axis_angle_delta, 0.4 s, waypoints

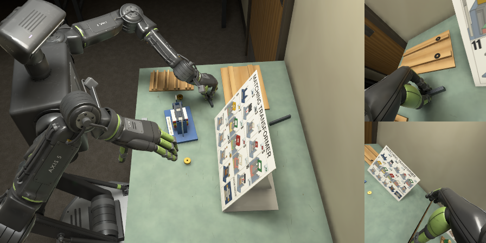R 287 -400 499, 0 0 -100, 100 0 0, 96, tips 15 -12 123, 21 106 124, 4 106 125, -13 107 122, -28 104 102. L 585 171 21, 0 0 -100, -95 -31 0, 3, tips 14 -36 125, 24 -52 126, 7 -56 126, -10 -41 63, -21 -40 57. Base. Camera 301 -938 1234, 9 64 -77, 97 -22 -6

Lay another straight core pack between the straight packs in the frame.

right position: 0.0 0.0 0.0; thumb: 0.0 0.0 0.0; index: 0.0 0.0 0.0
left position: 0.0 0.0 3.2; rotation: -0.34 -0.92 -0.18 0.1; gripper: 0.0; thumb: 0.3 -1.4 -0.5; index: -0.1 0.3 -0.2; middle: -0.1 0.4 -0.2; ring: 0.0 0.0 -0.4; little: 0.0 0.0 -0.3
base: 0.0 0.0 0.0
